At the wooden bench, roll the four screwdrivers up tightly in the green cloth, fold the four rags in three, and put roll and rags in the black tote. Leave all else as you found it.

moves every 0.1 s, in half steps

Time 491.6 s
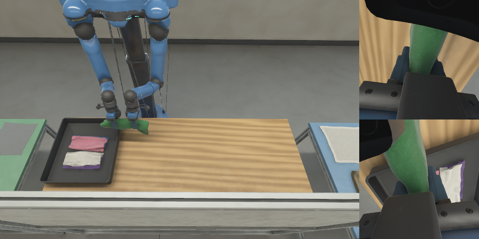C558 R401777411501596472496472404032e373760492 L433777411500595470504530595032e463760492

B497492500
B497491500
B497490500
B498490500
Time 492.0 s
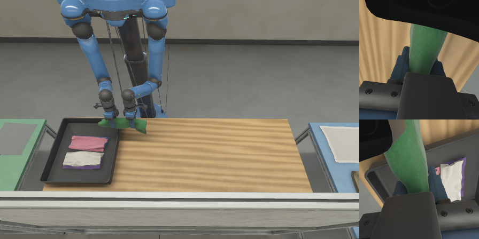C558 R398777412500596471496471404032e369760493 L429777412500595470504530595032e459760493

B498490500
B497491500
B497491500
B497491501
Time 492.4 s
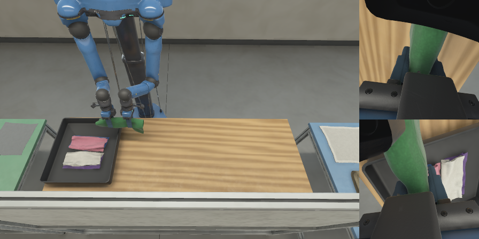C558 R393777413501596472496472404032e365760494 L425777413500595470504530595032e455760494

B498491501
B498493500
B498494499
B498495500
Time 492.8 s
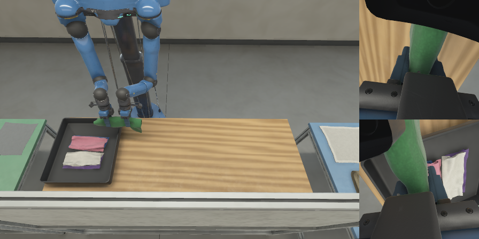C558 R390777414501596471496471404032e362760495 L421777414500595470504530595032e451760495

B499495500
hold
B500499500
hold
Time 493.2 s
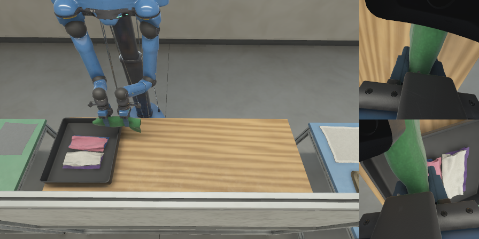C558 R389777415501596471496471404032e361760495 L420777415500595470504530595032e450760496

B499498500
B499497500
B499496500
B499495500
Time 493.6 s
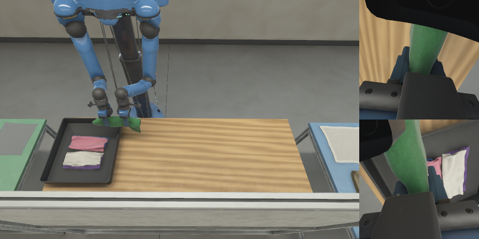C558 R388777415500596471496472404032e360760496 L419777415500595470504530595032e449760496

B498493500
B498492500
B497492500
B497492500
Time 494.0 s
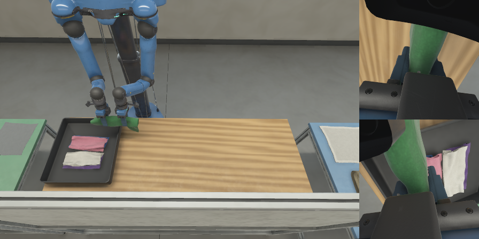C558 R384777416501596472496472404032e356760496 L416777416500595470504530595032e446760497

B497491500
B498490500
B498490501
B497490501
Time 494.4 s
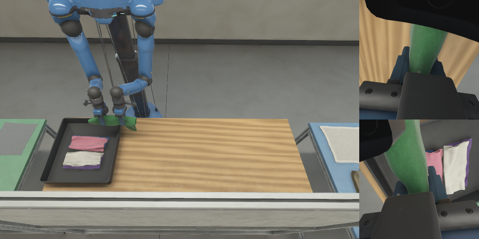C558 R380777417501596471496471404032e352760498 L412777417500595470504530595032e441760498

B497490500
B497491500
B498492500
B498493500
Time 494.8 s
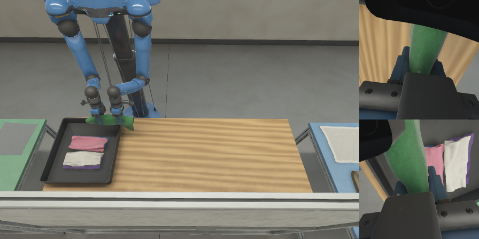C558 R376777418501596471496471404032e348760499 L408777418500595470504530595032e437760499

B498493500
B498494500
B499495500
B499497500
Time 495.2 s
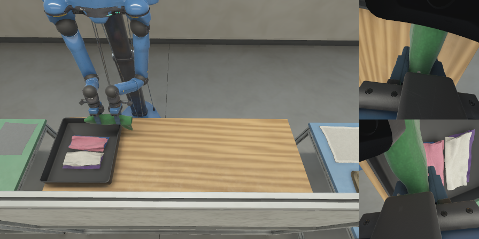C558 R374777419501596471496472404032e345760499 L405777419500595470504530595032e435760500

hold
hold
B500499500
B500497500
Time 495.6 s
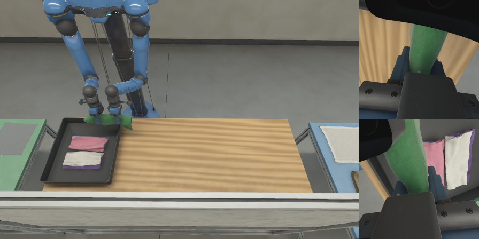C558 R373777419501596471496471404032e345760500 L405777419500595470504530595032e434760500

B499496500
B498495500
B498494500
B498493500
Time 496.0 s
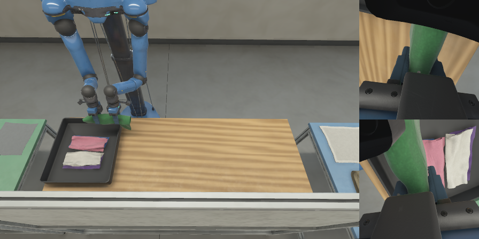C558 R371777420501596472496472404032e343760500 L403777420500595470504530595032e432760501

B498492500
B498491500
B497491500
B497491500
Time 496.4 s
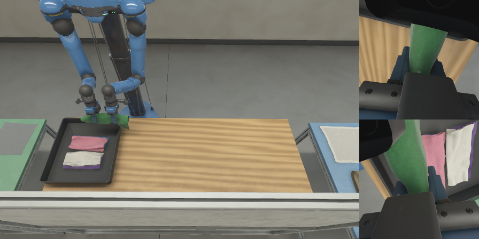C558 R367777421501596471496472404032e339760501 L399777421500595470504530595032e428760502

B497490500
B497490500
B497490500
B498491500
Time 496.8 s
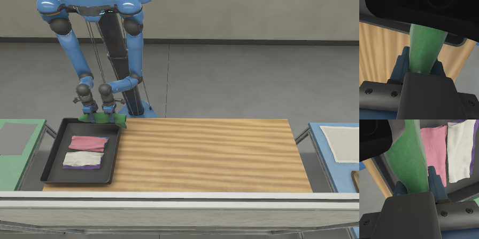C558 R363777422501596471496471404032e335760503 L394777422500595470504530595032e424760503

B498491500
B498492500
B498493501
B498494501
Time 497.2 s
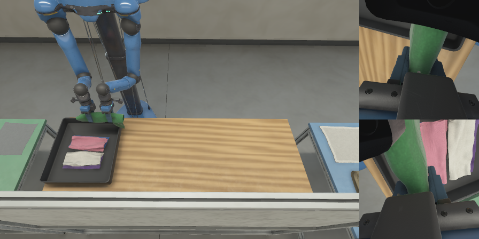C558 R359777423501596471496472404032e331760503 L391777423500595470504530595032e420760504

B498495500
B499496499
hold
hold
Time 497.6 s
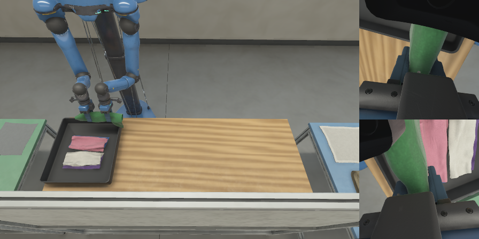C558 R358777423501596471496471404032e329760504 L389777424500595470504530595032e419760504

B500499501
B499498501
B499497500
B499496499
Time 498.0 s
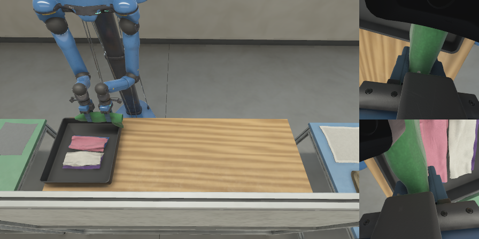C558 R357777423500596472497472404032e329760504 L389777424500595470504530595032e418760505

B498494500
B498493500
B498492500
B498492500
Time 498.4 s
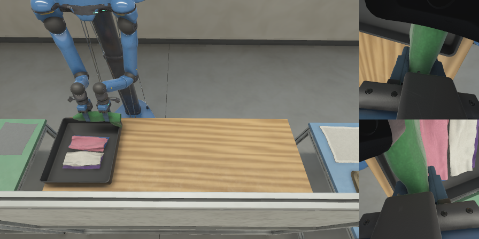C558 R354777424501596471496471404032e326760505 L386777425500595470504530595032e415760505

B497491500
B497491500
B497490500
B497490501
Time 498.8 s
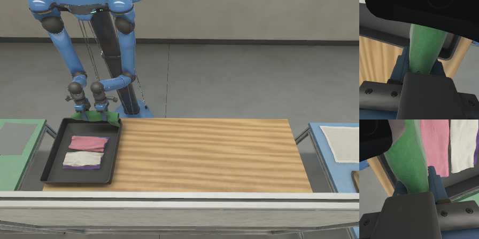C558 R350777426501596471496471404032e322760506 L382777426500595470504530595032e411760507

B497490500
B498491500
B498491500
B498492500
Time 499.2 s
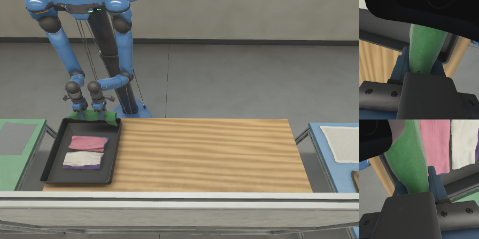C558 R346777427501596471497471404032e318760507 L377777427500595470504530595032e407760508

B497492500
B498493500
B498494500
B499496500
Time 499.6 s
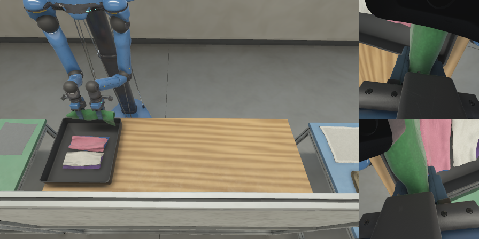C558 R343777428501596471496471404032e314760508 L374777428500595470504530595032e404760509

B499497500
hold
hold
B500499500
